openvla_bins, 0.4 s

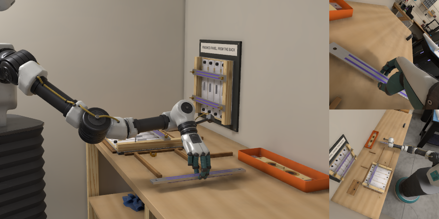R 120 218 1449, -1 98 18, 41 17 -90, 24, tips 15 26 124, 24 65 126, 6 65 125, -10 42 57, -21 40 52. Base. Camera 509, 1 -98 -18

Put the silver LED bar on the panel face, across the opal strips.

102 102 165 129 83 120 23 128 128 128 128 128 128 128 128 128 128 128 128 128 129 127 128 128 128
